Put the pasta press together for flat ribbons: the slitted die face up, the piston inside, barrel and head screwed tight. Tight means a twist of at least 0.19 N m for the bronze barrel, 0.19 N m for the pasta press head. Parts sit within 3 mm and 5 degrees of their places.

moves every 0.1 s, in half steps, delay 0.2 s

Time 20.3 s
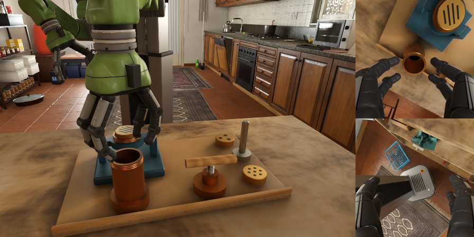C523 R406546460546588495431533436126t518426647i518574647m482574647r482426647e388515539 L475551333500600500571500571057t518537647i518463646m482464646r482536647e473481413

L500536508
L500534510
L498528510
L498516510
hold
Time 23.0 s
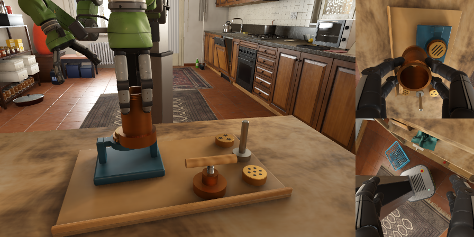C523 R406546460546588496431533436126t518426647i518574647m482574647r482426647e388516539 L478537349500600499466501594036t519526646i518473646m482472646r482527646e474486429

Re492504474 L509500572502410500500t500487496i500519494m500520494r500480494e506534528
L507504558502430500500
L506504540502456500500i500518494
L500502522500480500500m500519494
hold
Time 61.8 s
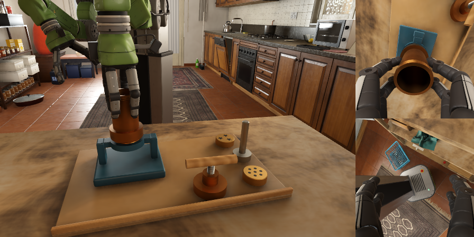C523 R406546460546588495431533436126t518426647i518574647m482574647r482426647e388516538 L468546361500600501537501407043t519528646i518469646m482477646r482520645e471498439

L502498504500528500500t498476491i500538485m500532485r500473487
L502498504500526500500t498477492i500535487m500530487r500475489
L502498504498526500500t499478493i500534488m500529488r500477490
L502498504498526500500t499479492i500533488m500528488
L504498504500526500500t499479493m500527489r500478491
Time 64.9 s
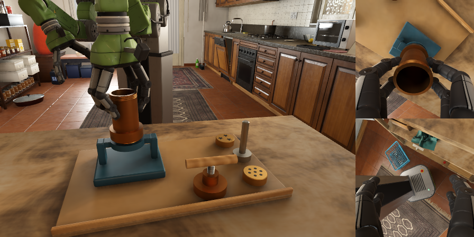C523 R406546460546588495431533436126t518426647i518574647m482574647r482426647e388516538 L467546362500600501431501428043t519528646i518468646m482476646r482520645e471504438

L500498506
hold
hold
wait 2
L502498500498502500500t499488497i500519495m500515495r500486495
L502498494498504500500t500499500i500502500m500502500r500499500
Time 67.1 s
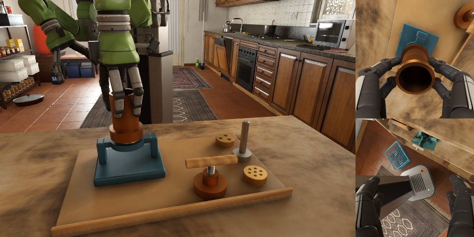C523 R406546460546588496431533436126t518426647i518574647m482574647r482426647e388516538 L468546361500600500552500414049t520532646i518467647m482473645r482525645e471496440

L500502508500504500500t499501500i500505500m500501501
L500502508500508500500i500505500
L500502506500516500500i500501500
L498500506500524500500t500486497i500518495m500517495r500480494
L498500504500528500500t500473491i500537484m500535484r500462483
L498500504500526500500t500464485i500549473m500545473r500452472
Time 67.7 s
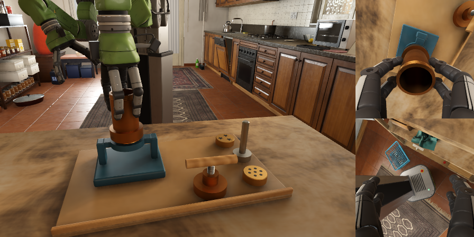C523 R406546460546588495431533436126t518426647i518574647m482574647r482426647e388516538 L468546361500600500546500411047t519533646i518470647m482474646r482528647e471497441

L498498506500526500500t499467486i500547474m500542476r500456475
L500498506500526500500t499470488i500544478m500539479r500460479
L500498506498526500500t499472489i500541480m500536481r500463481
L500498506498526500500t499474490i500540482m500535483r500465483
L500498504500526500500t499475491i500538483m500533484r500466484
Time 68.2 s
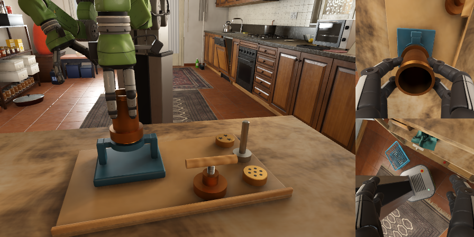C523 R406546460546588496431533436126t518426647i518574647m482574647r482426647e388516538 L468546361500600501523501403041t519529645i518472646m482478645r482523645e471498440

L500498504500526500500r500467484
L500498504500526500500i500537484m500532485r500467485
L500498504500526500500
L500498504498526500500t499476492r500468485
L498498504498528500500
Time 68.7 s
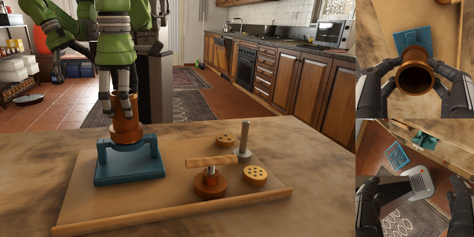C523 R406546460546588495431533436126t518426647i518574647m482574647r482426647e388516538 L468546361500600501498501400042t519529645i518471646m482478645r482523645e471499440

L498498502500528500500i500536485r500468486
L500498502500526500500m500531486r500469486
L500498502498526500500t499477492
L498498502498526500500
L498498502500526500500
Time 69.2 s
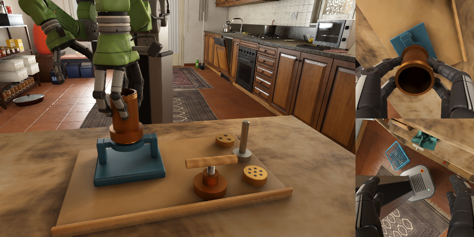C523 R406546460546588495431533436126t518426647i518574647m482574647r482426647e388516538 L468546362500600501473501404042t519529645i518471646m482478645r482523645e471501439

L498498500500526502500
L498498500498526502500
L498496500498526500500
L498498500498526500500t499478493i501536486m501531486r501470487
L498498500498524500500
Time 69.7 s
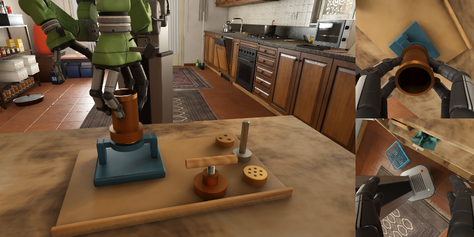C523 R406546460546588495431533436126t518426647i518574647m482574647r482426647e388516538 L468546362500600501448500415042t519529645i518471646m482477645r482523645e471502439

L498496500500516500500
hold
Lt499479493i501535486m501530487r501471488
hold
L498500504500500500500i501534486m501530487r501472488
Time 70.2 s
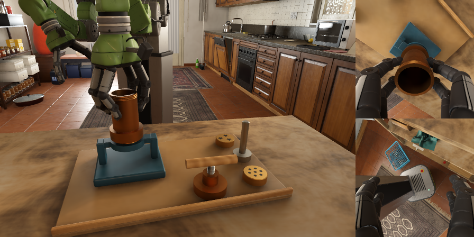C523 R406546460546588495431533436126t518426647i518574647m482574647r482426647e388516538 L468546362500600501436501423042t519528645i518471646m482477646r482523645e471503439

hold
hold
hold
L500498506500500500500
hold
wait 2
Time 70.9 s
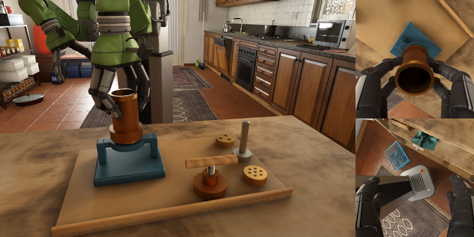C523 R406546460546588495431533436126t518426647i518574647m482574647r482426647e388516538 L468546362501600501435502424042t519529646i518471646m482477646r482523646e471503439

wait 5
L498498502498502500500t499488497i501520494m501517494r501484495
L498498500t500499500i500502500m500502500r500498500
L498498500498500502500t500501500i500499500m500499500r500501500
L498498500498492502500t500502500i500499500r500501500
L500500502500472500500t500502500i500500499m500500499r500502500
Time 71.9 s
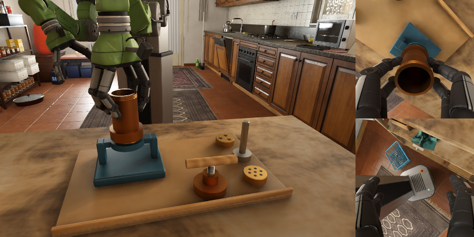C523 R406546460546588495431533436126t518426647i518574647m482574647r482426647e388516538 L468546362501600501435501424043t519529646i518470647m482476646r482523646e471503439

L500500504500448500500t500503500i500500499m500500499r500502500
L500500506500420500500t500501500r500502500
L500500506500398500500t500499500m500502499
L500498506500390500500m500503500
L498500508500392500500m500503500
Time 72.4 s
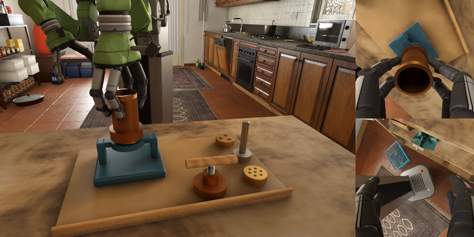C523 R406546460546588496431533436126t518426647i518574647m482574647r482426647e388516538 L468546361500600500468500405049t519532646i518467646m482471646r482526646e471501439

L498502508500410500500m500503500
L500502506500434500500i500501501m500501500r500500499
L500500506500464500500r500499499
L500500508t500498499
L498500508500498500500t500498499
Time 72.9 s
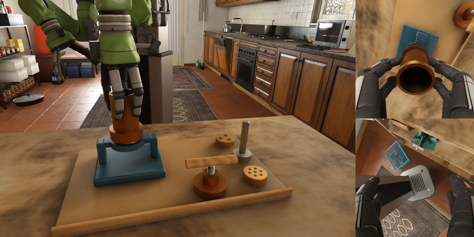C523 R406546460546588496431533436126t518426647i518574647m482574647r482426647e388516538 L468546361499600500553500415049t519532646i518467646m482474646r482528646e471496441

hold
Lt500497500r500498500
Lt499501501i500503500m500501501r500501501
L500500508500504500500i500506500r500502501
L500500508500508500500t500502501
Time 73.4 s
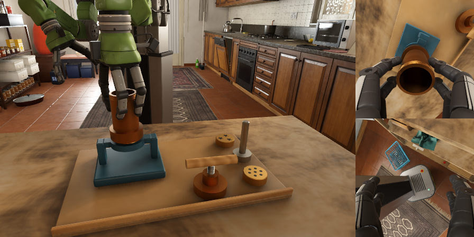C523 R406546460546588496431533436126t518426647i518574647m482574647r482426647e388516538 L468546361499600500557500418048t519532646i518468647m482473646r482528646e471495441

L500502506500516498500t500493499i500509498m500509498r500491498
L500502506500524498500t500478494i500528490m500528489r500470490
L500500506500526500500t500466487i500544477m500543476r500455477
L500500504500526500500t500465485i500546474m500545474r500453475
L500500506500526500500t499469487i500544477m500541477r500458478
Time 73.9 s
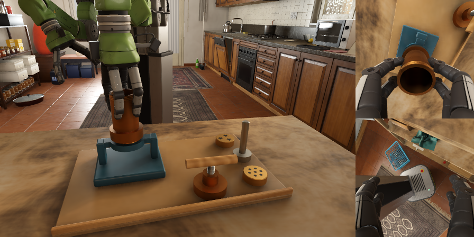C523 R406546460546588495431533436126t518426647i518574647m482574647r482426647e388516538 L468546361500600500545500411042t519530646i518473646m482477646r482527646e471496441

L500498506498526500500t499472489i500540480m500538480r500462482
L500498506498526500500t499474491i500538483m500535483r500465484
L500498506500526500500t499476491i500536484m500534484r500466485
L500498504500526500500t499476492i500535485m500533485r500467486
L500498504500526500500t499477492i500534485m500532485r500468486
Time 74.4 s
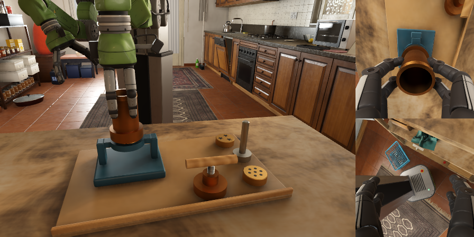C523 R406546460546588495431533436126t518426647i518574647m482574647r482426647e388516538 L468546361500600500522500402041t519529646i518473646m482477646r482525646e471497441

L500498506498526500500r500469487
L500498504498526500500i500534486m500531486
L500498504500526500500
L500498504500526500500
L500498504498526500500
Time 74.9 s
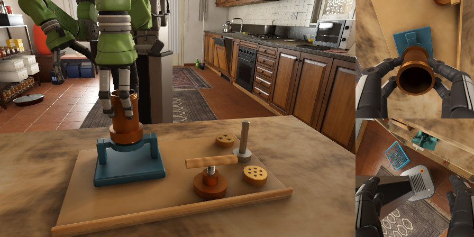C523 R406546460546588495431533436126t518426647i518574647m482574647r482426647e388516538 L468546362500600501497501400041t519529646i518472646m482477646r482525646e471499440

L498498504498526500500
L498498504500526500500
L498498502500526502500
L498498502498526502500
L498498504498526500500t499478493i500534486r500470488
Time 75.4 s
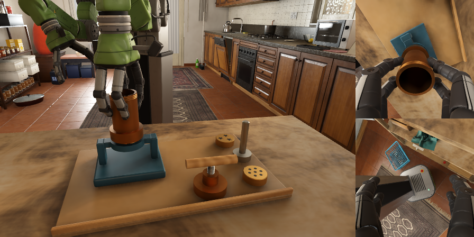C523 R406546460546588495431533436126t518426647i518574647m482574647r482426647e388516538 L468546362500600501473501404041t519529646i518472646m482477646r482525646e471500440

L498498502500526500500
L498498502500526500500
L498498502498520500500
L498498502498512500500
L498498502500508502500
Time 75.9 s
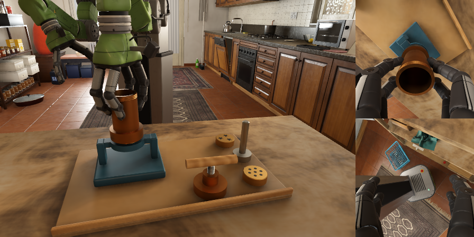C523 R406546460546588495431533436126t518426647i518574647m482574647r482426647e388516538 L468546362500600501450501413041t519529646i518472646m482477646r482525646e471501439

L498498502500508502500
L498498502498508500500
L496498502498510500500
L496498502500516500500
L496498502500522500500
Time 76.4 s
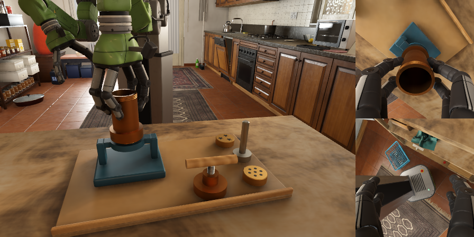C523 R406546460546588495431533436126t518426647i518574647m482574647r482426647e388516538 L468546362500600500443501418041t519529646i518472646m482477646r482525646e471502439

hold
L496498502498504502500
hold
hold
L498500504500500500500
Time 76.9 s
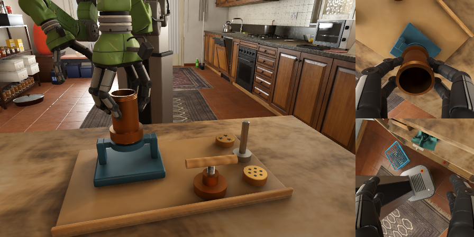C523 R406546460546588495431533436126t518426647i518574647m482574647r482426647e388516538 L468546362500600500434500425041t519529646i518472646m482477646r482525646e471502439

hold
hold
hold
L500500506500500500500
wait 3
L498498504t499479493i501532487m501529487r501471488
L496498502500502500500t500490498i501516496m500515496r500485496
L496498500498504500500t500501500i500501500m500501500r500500501
Li500499500m500499500r500501500
L496498502500492502500t500502500i500499500r500502500
